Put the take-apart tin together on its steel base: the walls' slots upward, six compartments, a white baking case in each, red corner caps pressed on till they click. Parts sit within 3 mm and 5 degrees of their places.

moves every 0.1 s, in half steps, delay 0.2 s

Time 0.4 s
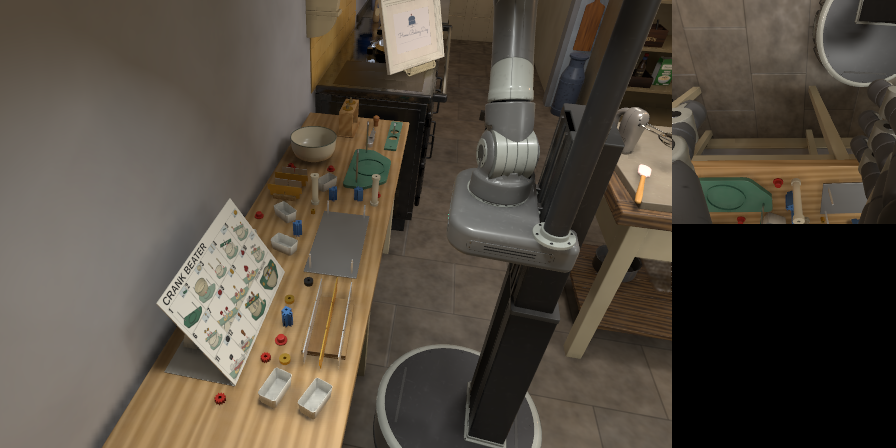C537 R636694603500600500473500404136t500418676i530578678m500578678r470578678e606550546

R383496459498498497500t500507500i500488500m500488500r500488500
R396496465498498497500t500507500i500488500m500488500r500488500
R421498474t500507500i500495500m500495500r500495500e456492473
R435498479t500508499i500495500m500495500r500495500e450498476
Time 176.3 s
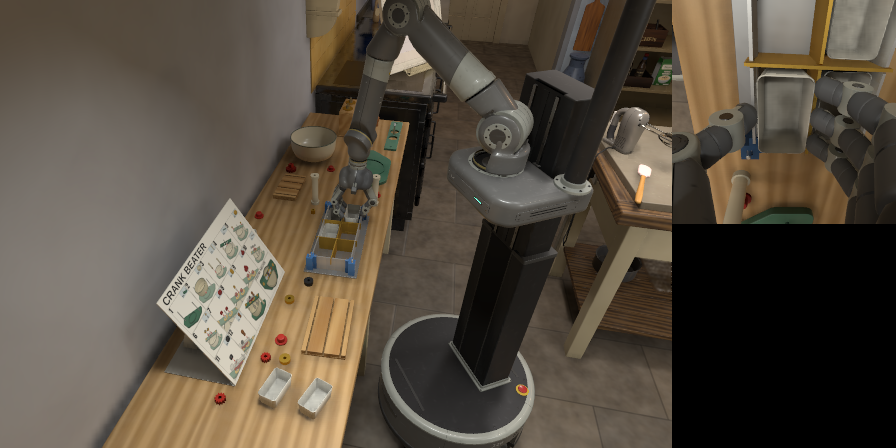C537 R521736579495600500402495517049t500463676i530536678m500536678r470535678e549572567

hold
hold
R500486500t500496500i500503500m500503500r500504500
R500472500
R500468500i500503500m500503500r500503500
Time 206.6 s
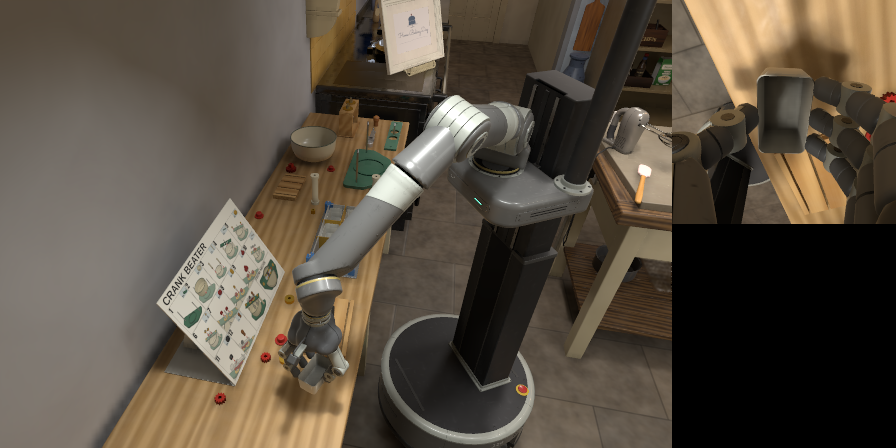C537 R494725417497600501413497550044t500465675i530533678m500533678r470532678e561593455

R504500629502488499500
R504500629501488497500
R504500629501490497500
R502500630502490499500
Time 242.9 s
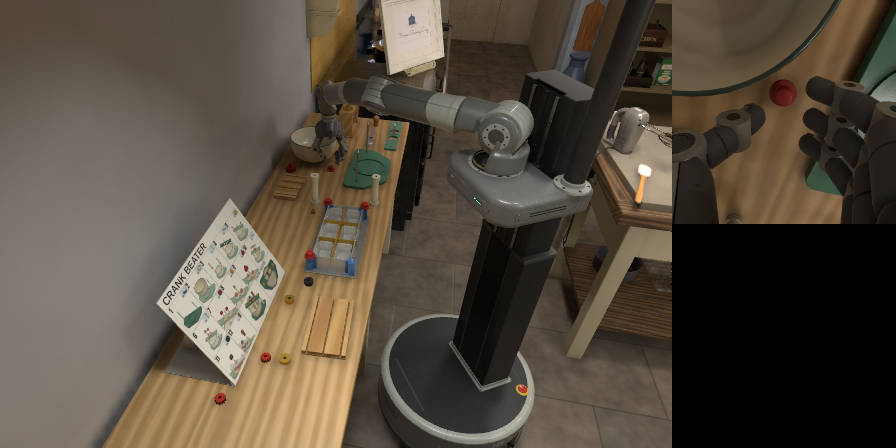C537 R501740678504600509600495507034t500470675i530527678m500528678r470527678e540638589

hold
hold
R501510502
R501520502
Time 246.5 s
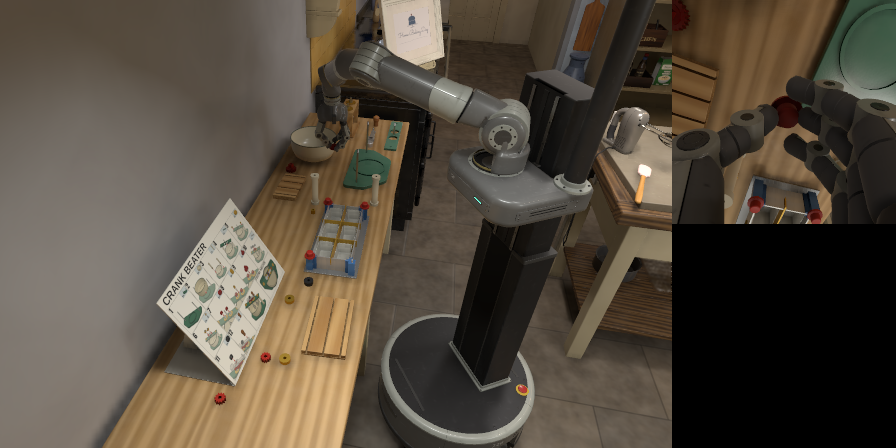C537 R504713652502600510599497512017t500482675i530511676m500522679r470512676e528602560

R516500369499494498500t500507498i500500501m500489496
R516500369498494497500t500508497i500499499m500488496r500499499
R514500370498494497500
R515500371499496498500i500499499r500499500e515464402
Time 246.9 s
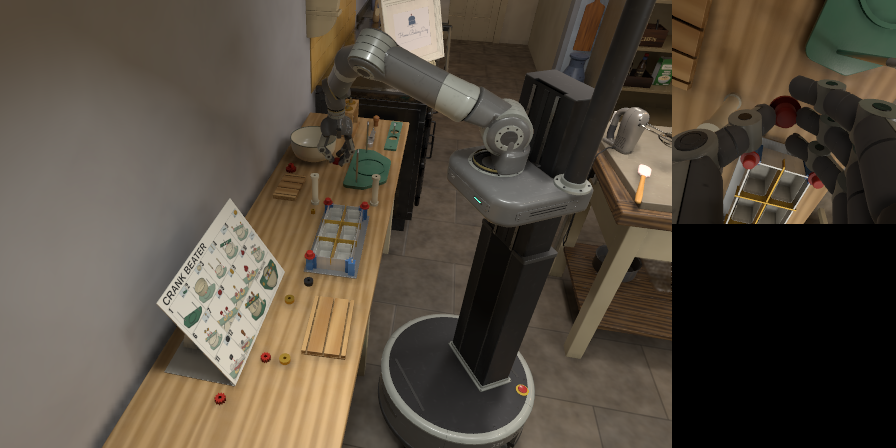C537 R507713624502599510599497517016t500481676i530512677m500521678r470513676e528589538

R515500371499494498500
R515500371499494498500t500509497i500499500m500488496
R515500371499494498500r500499500
R516500373499494498500t500508497
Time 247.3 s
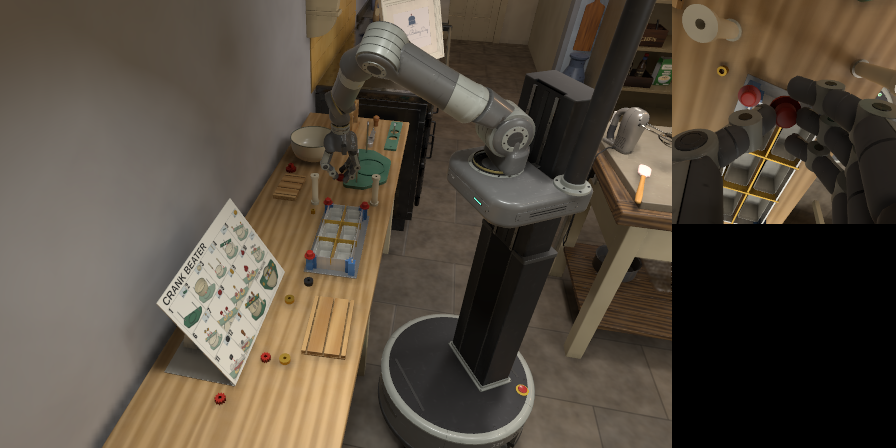C537 R511713595502599510598496521016t500481675i530511676m500521679r470512676e533580517

R516500373499494498500i500500501
R513500372497494499500t500507498m500489496r500501500
R513500372497494499500t500506498i500501500
R516502373499494498500i500501500m500490497
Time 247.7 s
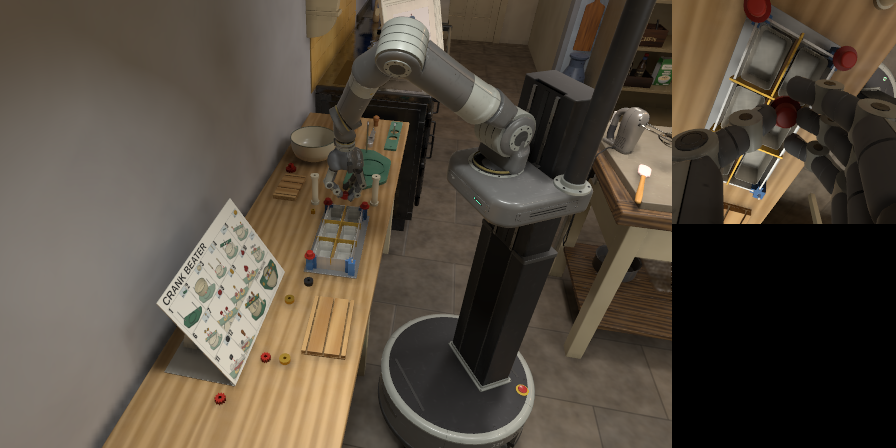C537 R514713567501599510597496525016t500481675i530511677m500521679r470512676e542573498

R516502373500494500500t500505498
R515500371500494500500m500489496
R516500373499494498500
R514508381499494498500t500506498
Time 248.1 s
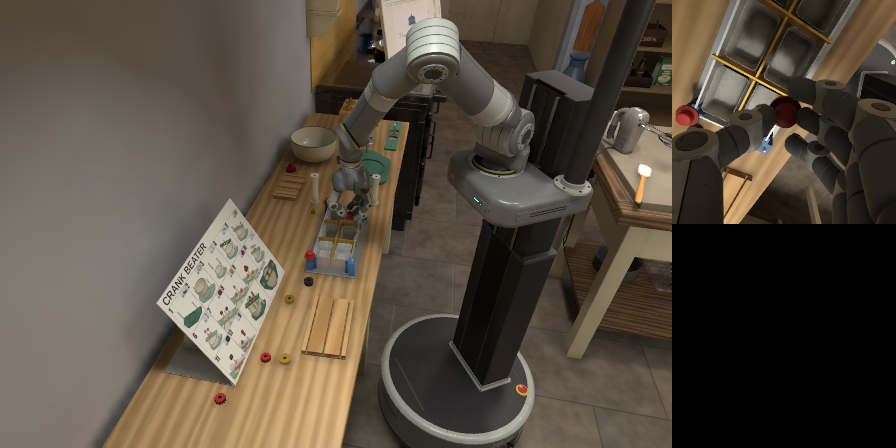C537 R517713538501599511595496530017t500481676i530512676m500521679r470513676e556570479

R512520392
R509546422497496499500t500508498m500489496
R504574457
R501572486
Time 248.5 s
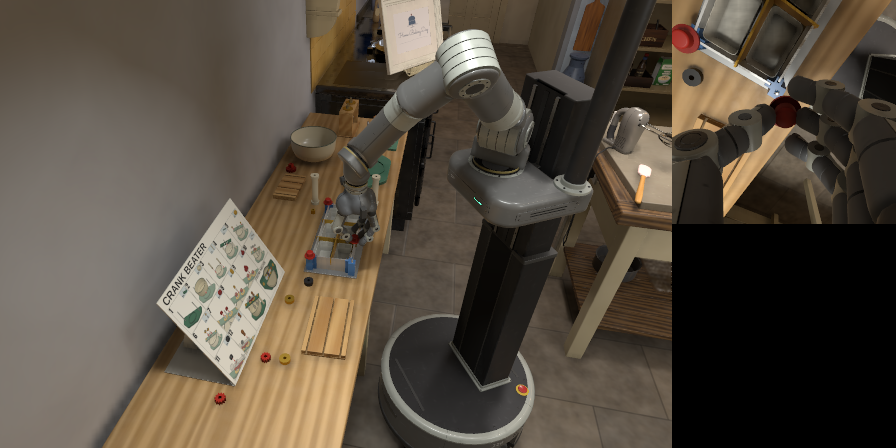C537 R520718515501599510594496533016t500481676i530512676m500521678r470513676e566574466

R498550497t500506498m500490497
R502526499
R503512501t500505498i500501500m500491497r500501500
Rt500504498
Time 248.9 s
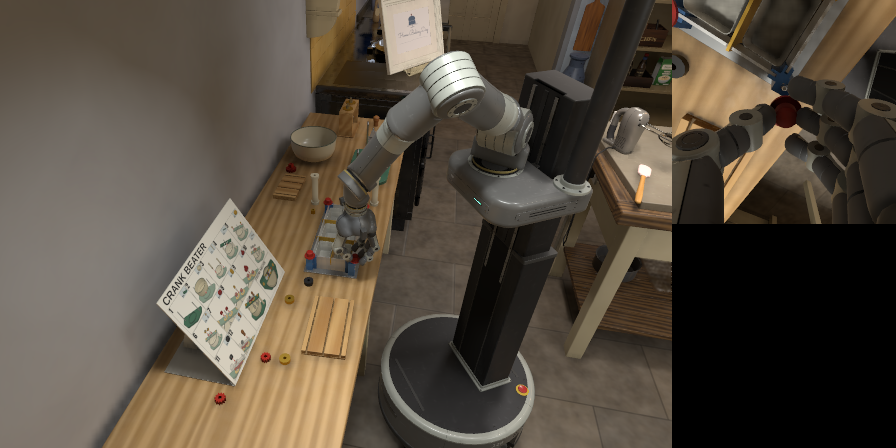C537 R520730513501600510594495534017t500481676i530512676m500521679r470513676e559581465

Rt500504499r500501501
Rm500490497
Rt500506498m500489496
R499500503m500490497
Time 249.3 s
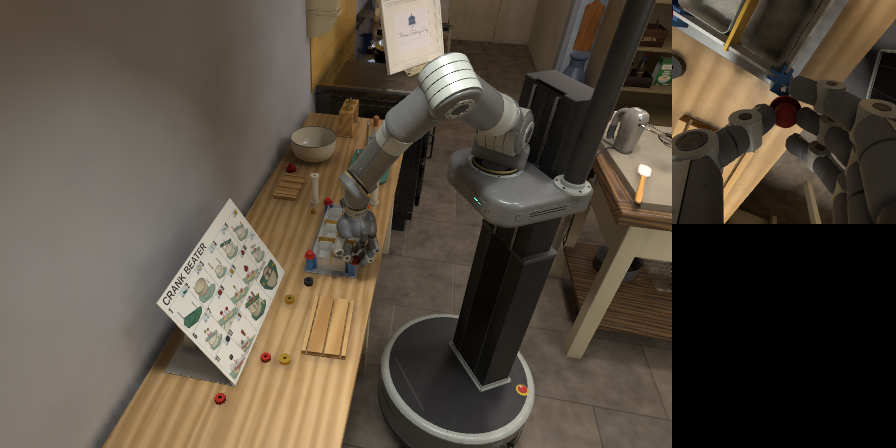C537 R520731513501600509594496534017t500480676i530512676m500521679r470514677e559581465

R495500508
R493502516t500506498m500491497
R491504520
R491504520
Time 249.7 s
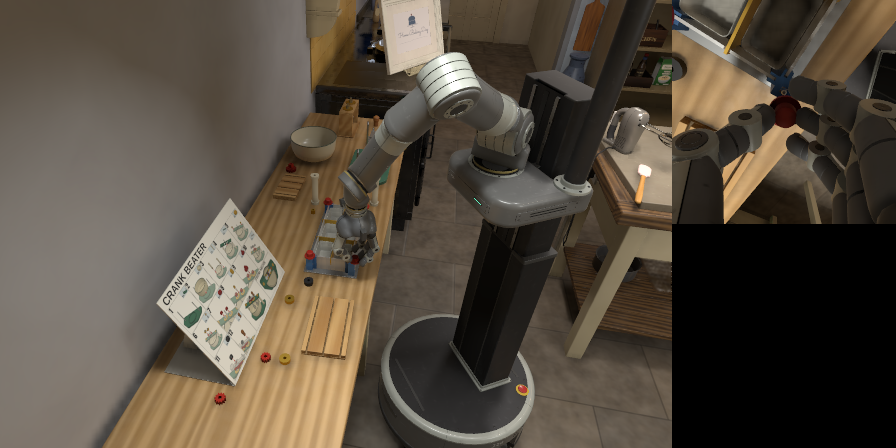C537 R520731515501600509594496534017t500480676i530513676m500521679r470514677e557582466

R492504514
R497506507t500505499
R500510500
R502510499t500505498
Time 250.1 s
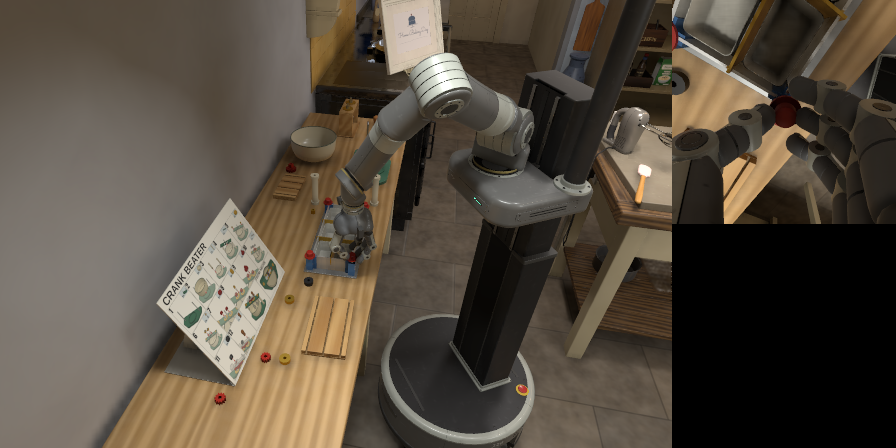C537 R518732518501600509594496534017t500480676i530513676m500521679r470514677e554583468

R500512500t500505498i500501501m500492498
R501514502
R500516500t500504499
R500520500m500492498
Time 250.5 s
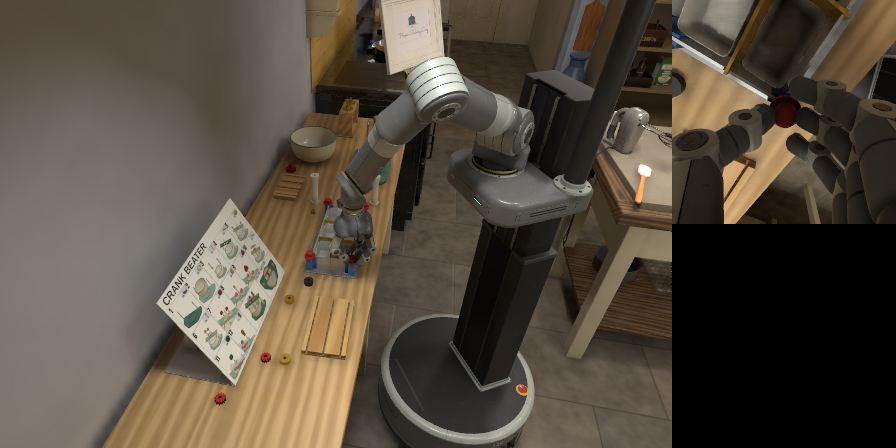C537 R518735518501600509594496534017t500480676i530513677m500521679r470514677e553584468

R500524500
R500528500t500506498m500493499
R500530500t500507497i500499499
Ri500498499r500499499
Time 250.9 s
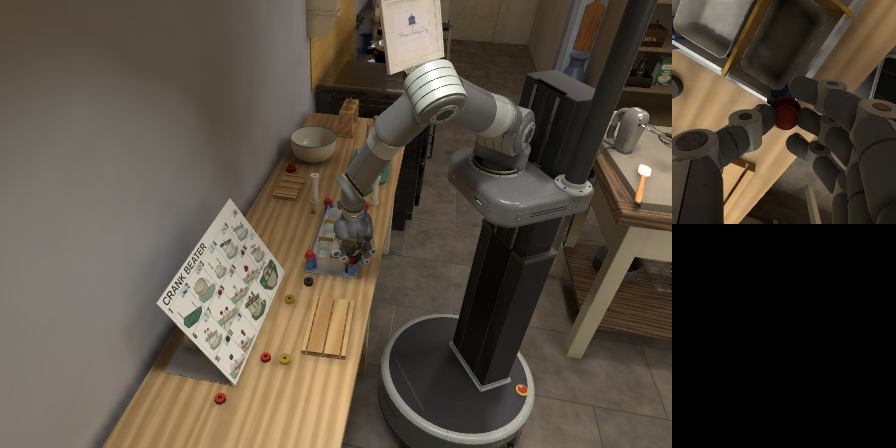C537 R518736518501600510594496533017t500481675i530514677m500521677r470514677e552586468

R500520500t500503500i500499500m500496501r500499500
R500508500t500499501i500501501m500500501r500501500
R501500502t500498501i500503501m500501501
R501492502m500501500r500502500
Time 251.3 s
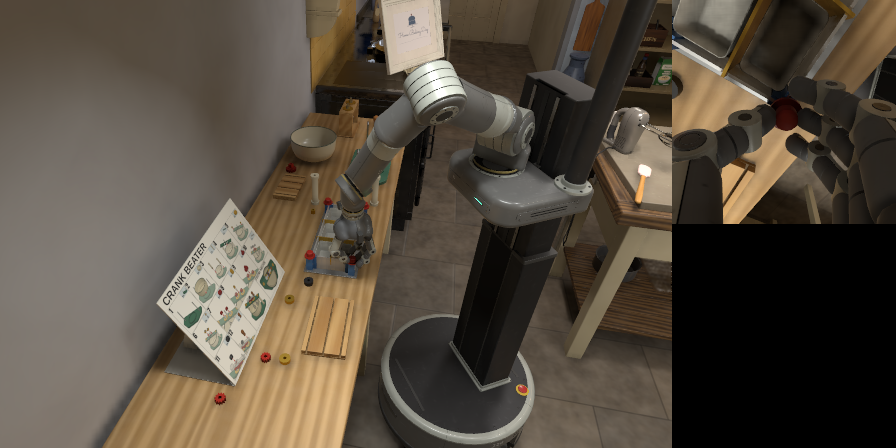C537 R518736518501600510594495534017t500481675i530513677m500522678r470513677e552586468

R500488500
R500486500
hold
Ri500503500m500498500r500503501
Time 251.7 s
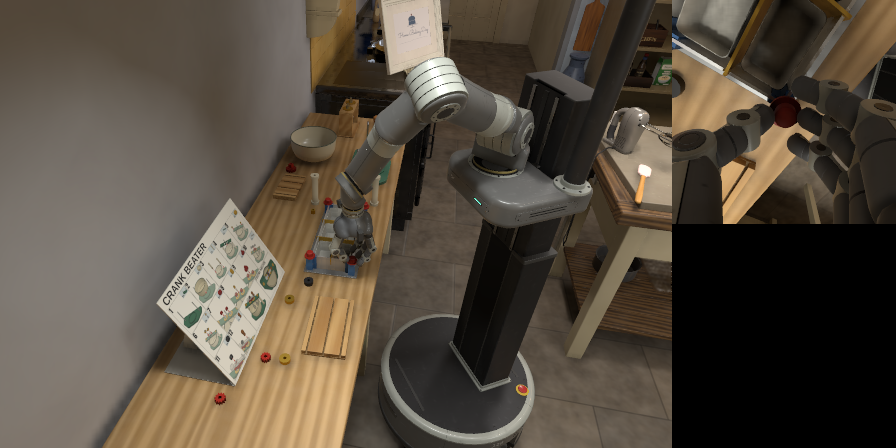C537 R518734518501600509594496534020t500479676i530515678m500522678r470515677e553584468

R500500500m500497500
Ri500503500m500496500r500503501
Rt500498500i500504500m500499500r500504500
R500488500t500490500i500511500m500509500r500512500
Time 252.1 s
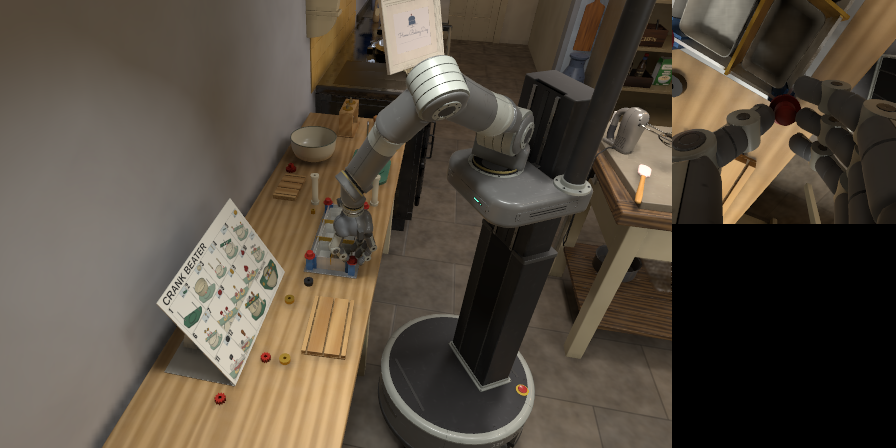C537 R518733518501600509594496534018t500479676i530518678m500520678r470517678e554584468

R500472500t500481500i500519500m500519500r500518500
R502442499t500480500i500520500m500520500r500519500
R500412500i500514500r500514500
R500394500m500506500
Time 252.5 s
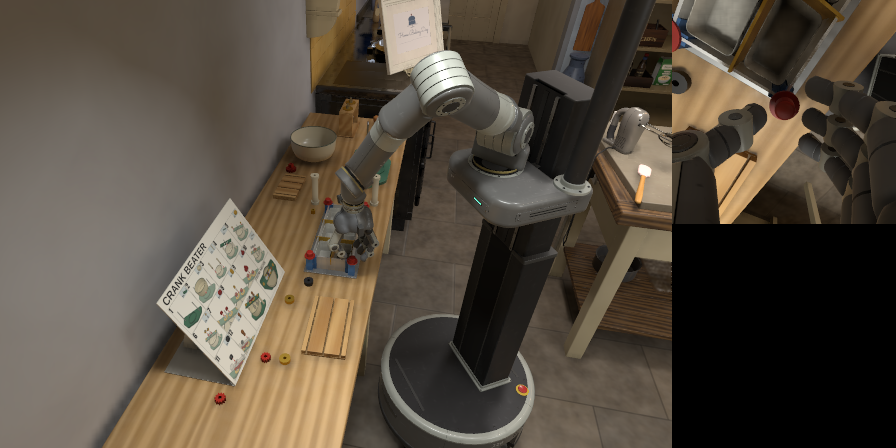C537 R518726518501600509594496534046t500465676i530534678m500535678r470533678e558578468

R501392502
R500414500
R500444500
R500472500502500499500
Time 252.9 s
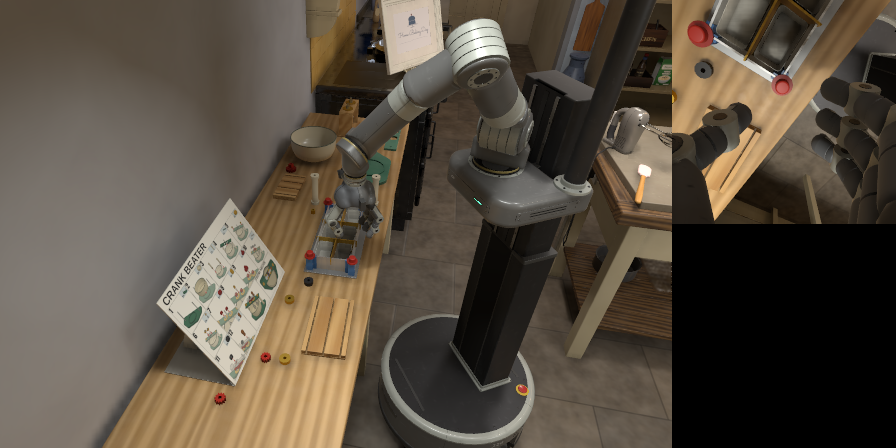C537 R518705518500600509594497534059t500457676i530540678m500540678r470540678e573565469

hold
hold
R498500501
hold
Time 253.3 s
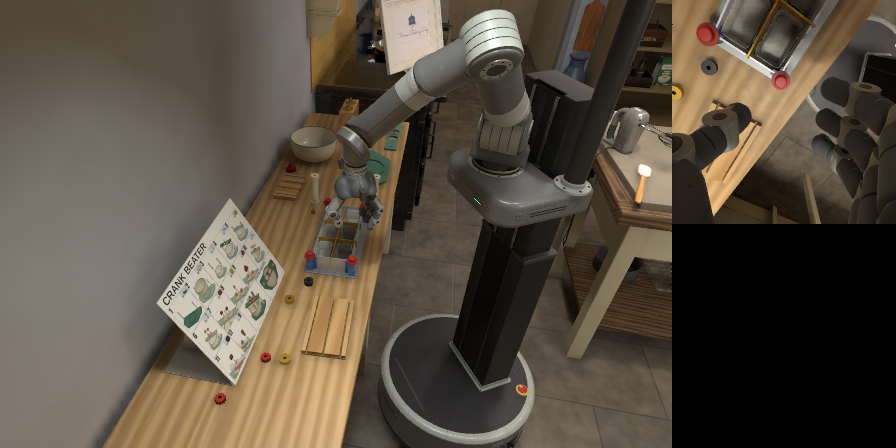C537 R518701518501600510594496534060t500457676i530540678m500540678r470540678e575564469

hold
hold
hold
hold
